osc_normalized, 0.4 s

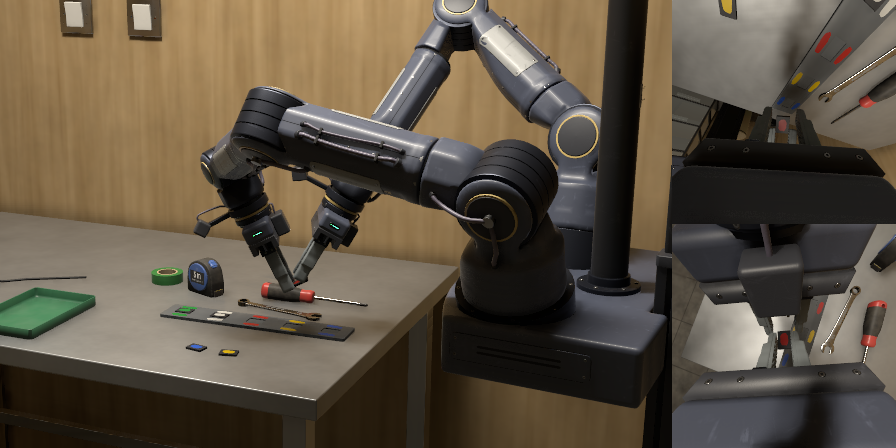R 496 -40 116, 43 25 -87, 50 -87 0, 19. L 518 -28 100, -38 -21 -90, 50 -87 0, 34. Camera -385 1531 665, 45 -86 -25, -89 -46 1

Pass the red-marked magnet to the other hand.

[0.055, -0.020, -0.050, 0.030, -0.051, -0.055, 1.00, 0.068, 0.073, 0.028, 0.000, 0.000, 0.000, 0.39]
